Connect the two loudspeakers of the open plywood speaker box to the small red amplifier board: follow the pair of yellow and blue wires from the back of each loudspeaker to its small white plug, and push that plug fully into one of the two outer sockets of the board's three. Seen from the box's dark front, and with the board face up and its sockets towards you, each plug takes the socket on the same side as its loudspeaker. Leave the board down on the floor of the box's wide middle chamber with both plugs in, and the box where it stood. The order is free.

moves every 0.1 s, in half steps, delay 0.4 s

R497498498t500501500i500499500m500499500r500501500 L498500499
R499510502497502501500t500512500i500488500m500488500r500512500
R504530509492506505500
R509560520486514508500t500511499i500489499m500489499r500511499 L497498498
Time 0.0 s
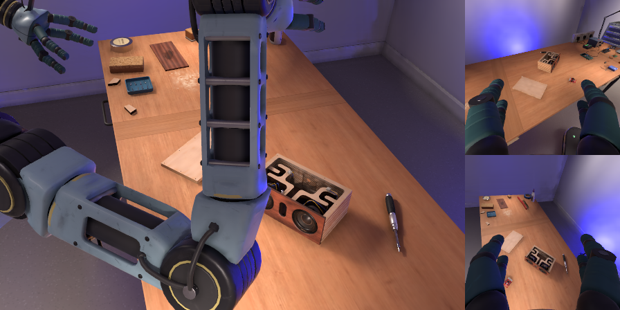C539 R515566405524552582597479485112t519434631i519566631m481566631r481434631e497608331 L418617482589542481479499402112t519566631i519434631m481434631r481566631e302625475

R514588530478520512500t500511499i500490499m500490499r500510499
R518610535472524515500t500512500i500489500m500489500r500511500
R521620539469526516500t500513500i500488500m500488500r500512500
R522622540468526518500t500506500i500488500m500488500r500512500
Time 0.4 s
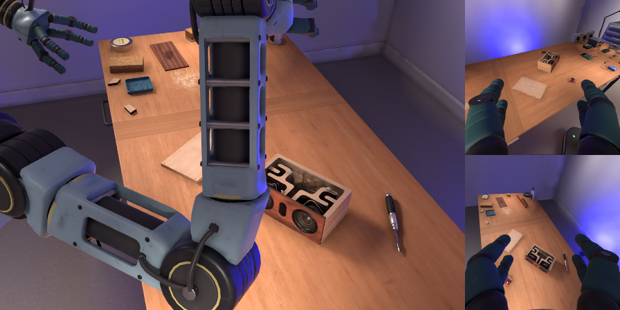C539 R516569405525554581597480484094t519445631i519556632m481556632r481444632e497608331 L418617482589542480479499402112t519566631i519434631m481434631r481566631e302625475

R521624541468526518500t500505500i500495500m500495500r500505500
R516624538471526517500t500504500i500495500m500495500r500505500
R508624533471526517500t500505500i500494500m500494500r500506500
R487622520475522517500t500512499i500482498m500482498r500518498
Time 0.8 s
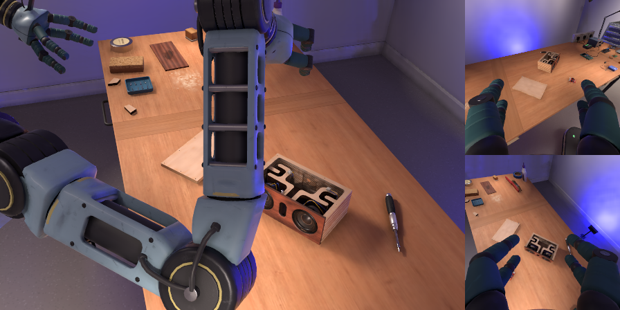C539 R520587411529568568595485474067t519460631i519543631m481543631r481457631e496612331 L418617482589542480479499402112t519566631i519434631m481434631r481566631e302625475

R466620509478520517500t500504499i500494499m500494499r500506499e495508490
R447618498483518516500t500497500i500503500m500503500r500497500e488520485
R439618493485518517500r500492501
R434618492485516517500
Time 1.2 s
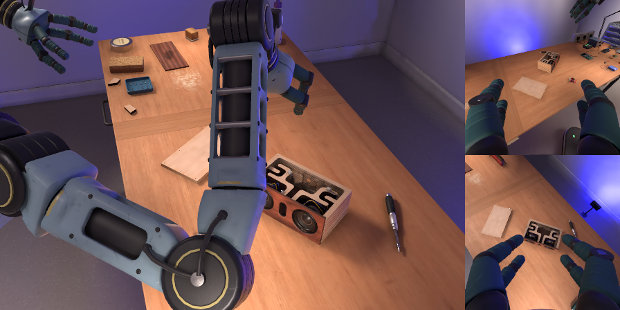C539 R523608417531581550592489462054t519465631i519536631m481536631r481464631e497611331 L418617482589542481479499402112t519566631i519434631m481434631r481566631e302625475

R433618491485516517500
R434618492485516517500
R434618492484516518500i500501500m500501500
R434618492486516519500
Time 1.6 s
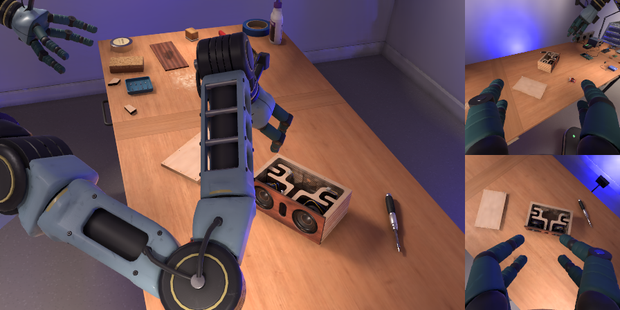C539 R515628417528588538588492453053t519465631i519534631m481534631r481466631e495614329 L418617482589542480479499402112t519566631i519434631m481434631r481566631e302625475

R433618491485516517500
R433618491487516518500e511476512
R434618489485516517500e521462523
R441606489488516516500e525454532
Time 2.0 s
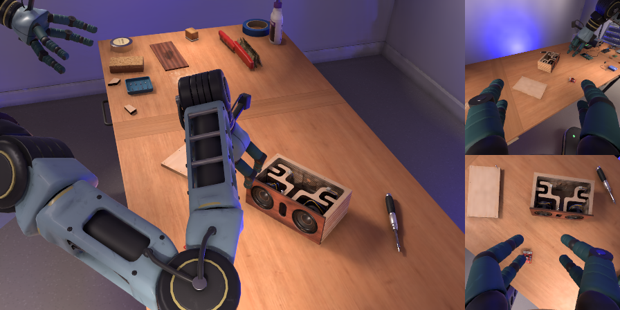C539 R504648416522593528584496446055t519464631i519535631m481535631r481464631e493617327 L418617482589542480479499402112t519566631i519434631m481434631r481566631e302625475

R451586491490512513500e526454537
R468558494494508510500
R480530497
hold
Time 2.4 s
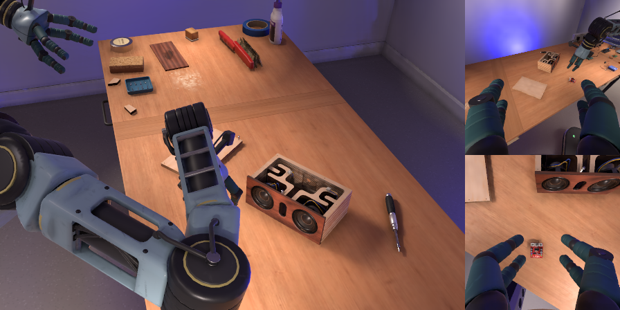C539 R493668415516597518579498438055t519464631i519536631m481536631r481464631e495613329 L418617482589542481479499402112t519566631i519434631m481434631r481566631e302625475

hold
hold
hold
hold
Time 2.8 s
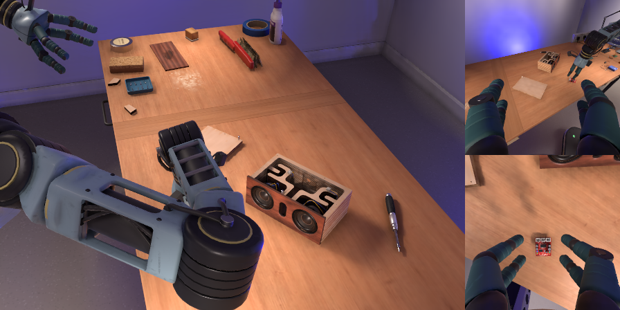C539 R488678414511599513576500435055t519464631i519536631m481536631r481464631e499607334 L418617482589542480479499402112t519566631i519434631m481434631r481566631e302625475

L498500499
R499498497
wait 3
R498506499t500501500i500499500m500499500r500501500
R499516497t500508500i500489499m500489499r500512499
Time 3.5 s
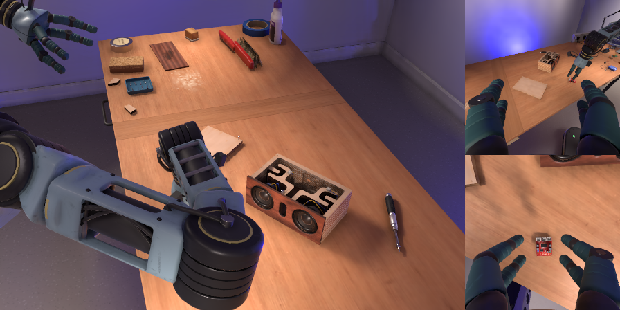C539 R488678414511599513576500435055t519464631i519536631m481536631r481464631e499607334 L418617482589542480479499402112t519566631i519434631m481434631r481566631e302625475

R502532497t500504500i500496500m500496500r500503500
R505542496t500510498i500485497m500485497r500515497
R506548499t500499500i500502500m500502500r500498500
R503546499i500504501m500504501e516466538
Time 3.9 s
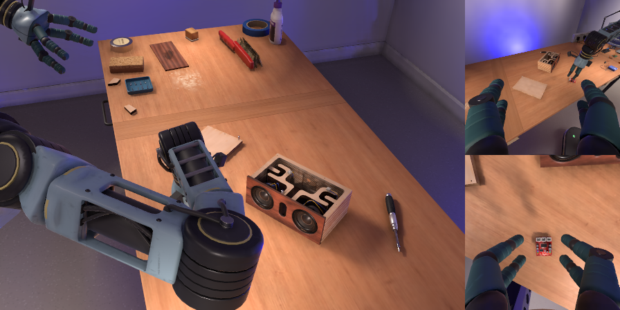C539 R488678414511599513576500435054t519465631i519535631m481535631r481465631e498607334 L418617482589542480479499402112t519566631i519434631m481434631r481566631e302625475

R502536501r500493501e516466538
R500524500501498498500e510472530
R498514499
hold
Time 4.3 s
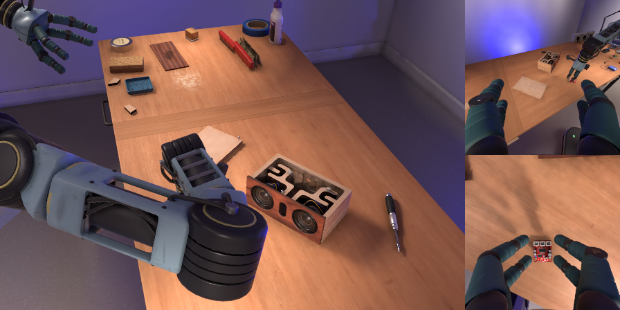C539 R489685414511599513576500435040t519471630i519527630m481527630r481473630e500605336 L418617482589542480479499402112t519566631i519434631m481434631r481566631e302625475

R499500497500500500500
hold
R498498499
hold
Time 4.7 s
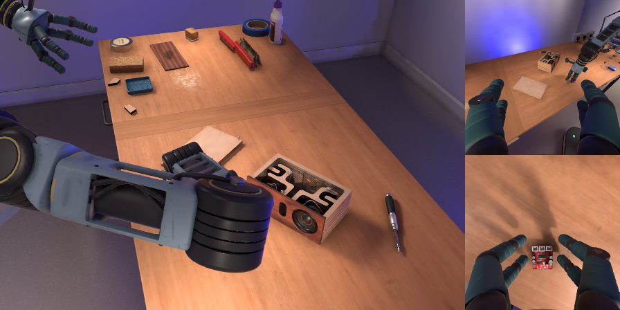C539 R489690414511598513576500435047t519468631i519532631m481532631r481468631e502600341 L418617482589542480479499402112t519566631i519434631m481434631r481566631e301624475

hold
Rt500512500i500488500m500488500r500512500
hold
Rt500502500i500498500m500498500r500502500
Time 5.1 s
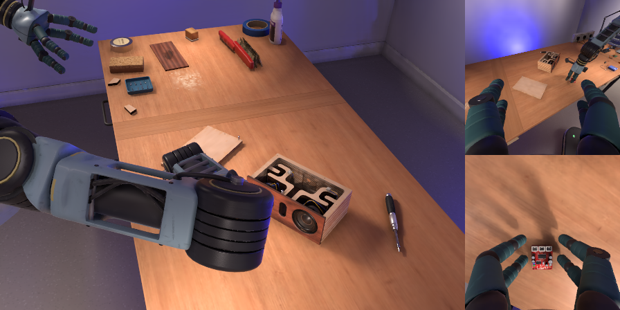C539 R489690414511599513576500435047t519468631i519532631m481532631r481468631e502600341 L418617482589542480479499402112t519566631i519434631m481434631r481566631e301624475

Rt500503499i500493498m500493498r500507498
Rt500506498i500489496m500488496r500512496
Rt500510498i500485496m500485496r500515496
Ri500490497m500486496
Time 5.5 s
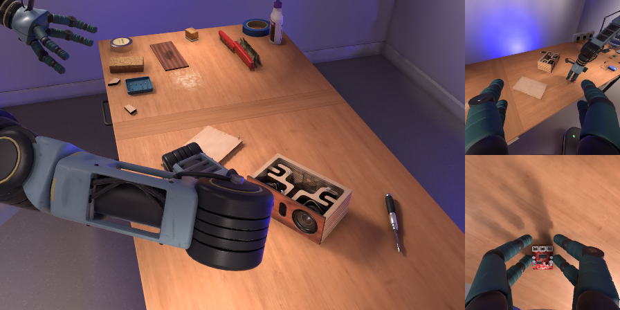C539 R489690414511599513576500435028t519478631i519523631m481524632r481476631e502600341 L418617482589542480479499402112t519566631i519434631m481434631r481566631e301624475

Rt500503499
hold
Ri500500501
Ri500501500
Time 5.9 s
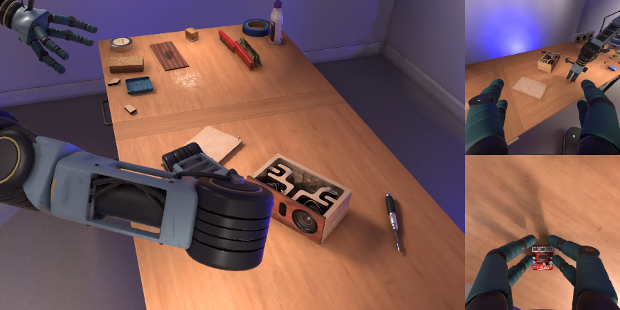C539 R489690414511599513576500435012t519484629i519513628m481523631r481478631e502600341 L418617482589542480479499402112t519566631i519434631m481434631r481566631e301624475

Ri500501500
Ri500500499
Ri500499500
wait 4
R498494499
R498488499
R500484500500506500500
R502482501500514500500
R502482504500526500500
R504484505500536500500
R503488507500544500500
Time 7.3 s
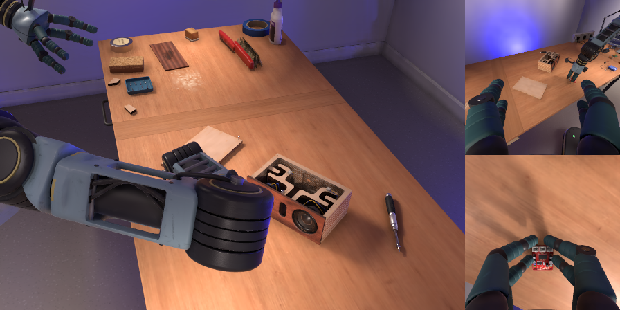C539 R489689414511598513576500435007t519486628i519510627m481523631r481478631e502600341 L418617482589542480479499402112t519566631i519434631m481434631r481566631e301624475

R505492508500548500500
R504492509500548500500
R504494509500550500500
R502494508500548500500e506470544
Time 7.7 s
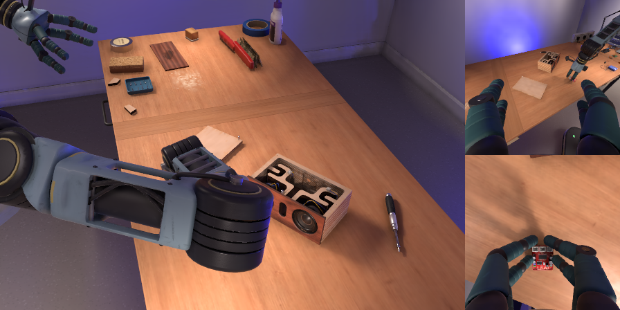C539 R490686414513599512568500427007t519486628i519510627m481523631r481478631e502600341 L418617482589542480479499402112t519566631i519434631m481434631r481566631e301624475

R503498507500550500500e503466552
R505500508501548498500
R505504508498550499500
R505506508500548500500e500468554
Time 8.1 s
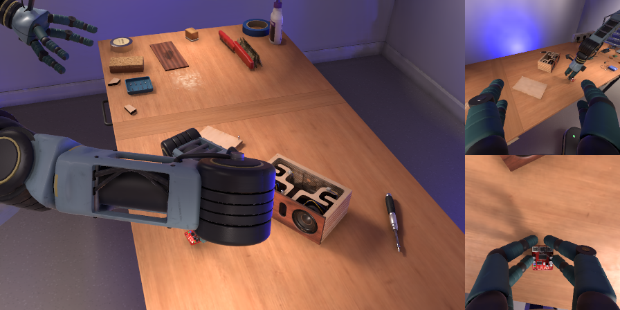C539 R491685416515599508545500411007t519486628i519510627m481523631r481478631e503595347 L418617482589542480479499402112t519566631i519434631m481434631r481566631e301624475

R505506508500548500500
R505508508500548500500
R505508508500548500500e496478549
R503510507500542500500e496480545
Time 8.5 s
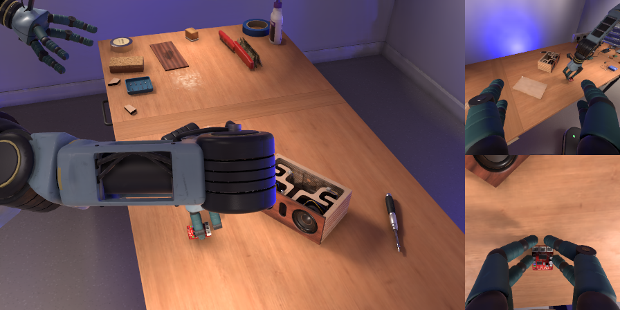C539 R492685417517598503519500402007t519486628i519510627m481523631r481478631e504591354 L418617482589542481479499402112t519566631i519434631m481434631r481566631e302625475

R502512504501532498500e495486542
R501512503501522498500e499496525
R500512500
R500508500500504500500
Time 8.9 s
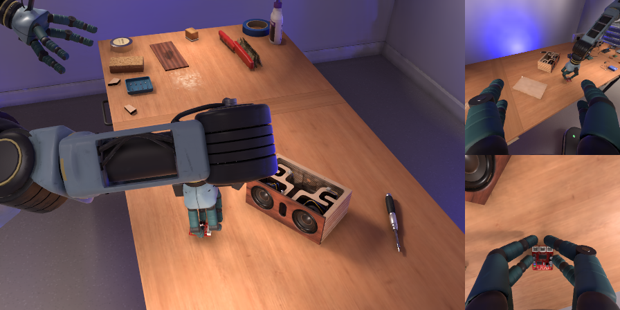C539 R492687419517599498491500400007t519486628i519510627m481523631r481478631e504587362 L418617482589542481479499402112t519566631i519434631m481434631r481566631e301625475

R498504499
R498502499
hold
hold
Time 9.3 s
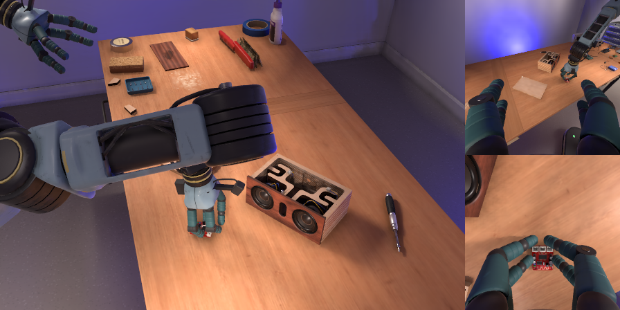C539 R493689420517598496476500403007t519486628i519510627m481523631r481478631e503585367 L418618482589542480479499402112t519566631i519434631m481434631r481566631e301625475

Rt500499500i500501500
Rt500492503i500508503m500494500r500505500
Rt500480505i500524507m500510503r500490503
Rt500462505i500542506m500528503r500472503
Rt500461501i500543502m500541500r500459500
Rt500472498i500531498m500534498r500466498
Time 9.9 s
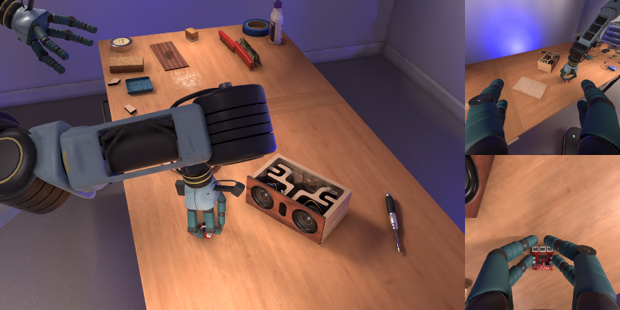C539 R493690420517598495476500403008t519486628i519510627m481523631r481478631e503585368 L418617482589542480479499402112t519566631i519434631m481434631r481566631e301625475

Rt500484496i500521496m500521496r500479496
hold
hold
R498478499t500505500i500496499m500495499r500505499
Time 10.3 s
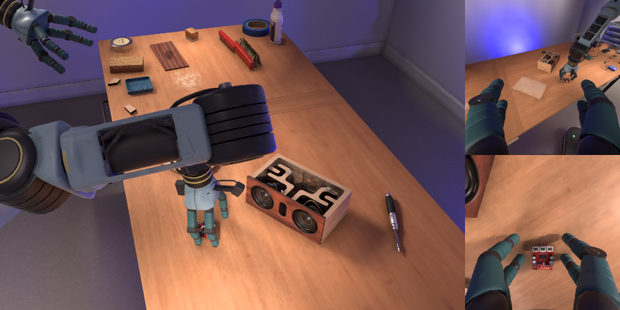C539 R493690420517598495476500403079t519450635i519545635m481545635r481455635e503585368 L418617482589542480479499402112t519566631i519434631m481434631r481566631e301625475

R498456499t500513500i500489500m500488500r500512500
R497422501t500512500i500489500m500488500r500512500
R497396505t500511500i500489500m500489500r500512500
R495376511t500512498i500489500m500489500r500511500
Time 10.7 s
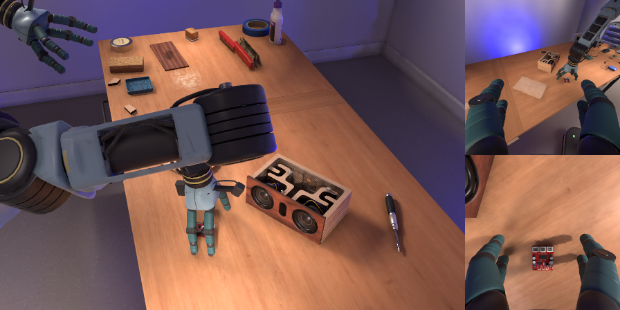C539 R493690420517598495476500403112t519434631i519565631m481566631r481435631e503585368 L418617482589542480479499402112t519566631i519434631m481434631r481566631e301625475

R493370515t500512493i500489498m500489497r500512495
R492386514t500514486i500489492m500489491r500512489
R494410510t500515484i500487486m500486485r500517483
R497446505t500512487i500485483m500485484r500514485
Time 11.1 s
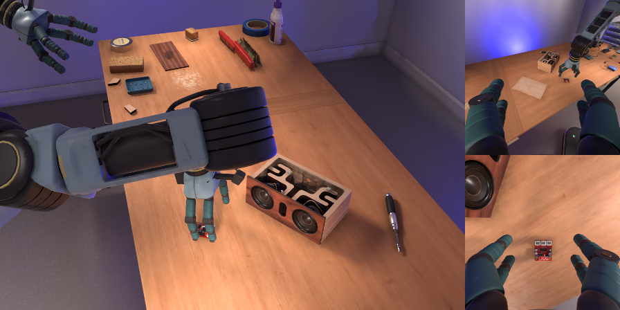C539 R493680420517598496476500403089t519448631i519554632m481553631r481447631e503582362 L418617482589542480479499402112t519566631i519434631m481434631r481566631e301625475

R499472502t500509491i500488486m500488487r500511488
Rt500508495i500491490m500491491r500508492
Rt500509497i500492494m500492494r500508495
Rt500503499i500491497m500492497r500509498
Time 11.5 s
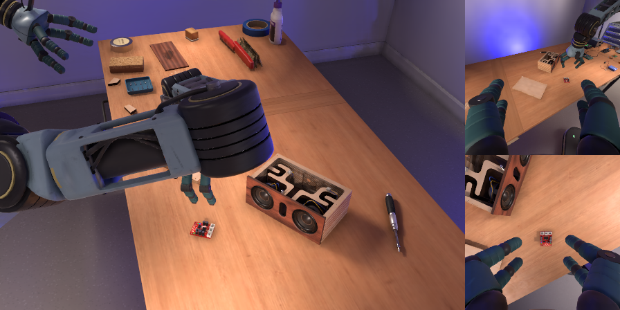C539 R492661423517598496476500403056t519467618i519539625m481539624r481463622e500577356 L418617482589542480479499402112t519566631i519434631m481434631r481566631e302625475

Rt500501499i500499499m500499499r500500499
Rt500504499i500498498m500498498r500502498
Rt500503500i500496499m500495499r500503500
Rt500501500i500496499m500496499r500504499
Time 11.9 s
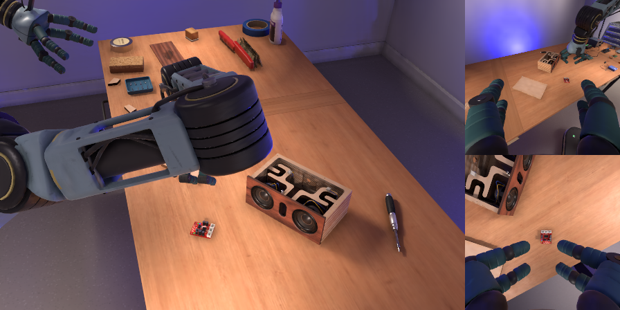C539 R492657423517598496476500403031t519479609i519525611m481525611r481476610e500576356 L418617482589542480479499402112t519566631i519434631m481434631r481566631e302625475

Rt500501499i500493498m500494498r500506498
R501498498t500501500i500499500m500499500r500501500
R513494498501500498500t500503499i500498499m500498499r500502499
R533486497504500498500t500500501i500500501m500500501r500500501
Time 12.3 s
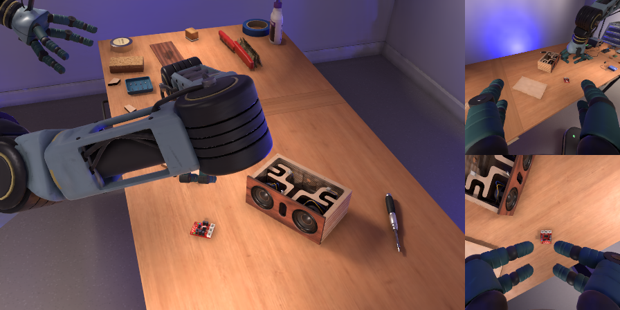C539 R492657423517598495476500403022t519482608i519521609m481521609r481480608e500576356 L418617482589542480479499402112t519566631i519434631m481434631r481566631e302625475

R558478494506500494500i500500501r500499501
R581470487509498494500e498520450
R603466479509498494500m500500501r500499501e498530442
R616466473509494494500e497540437
